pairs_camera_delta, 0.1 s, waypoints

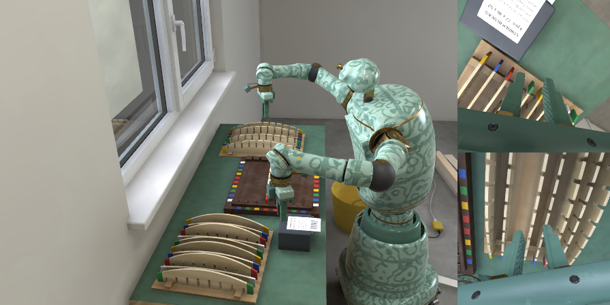R 181 -191 2157, 5 89 44, -22 -42 88, 25. L 174 202 1428, 7 89 44, 20 42 -88, 25. Base. Camera 1001, -6 -89 -45

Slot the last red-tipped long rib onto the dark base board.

R: position x=+0 y=-30 z=+54 rotation rx=+0.9 ry=+12.2 rz=+6.2 | L: position x=+0 y=+0 z=+0 rotation rx=-0.1 ry=+0.2 rz=+0.3
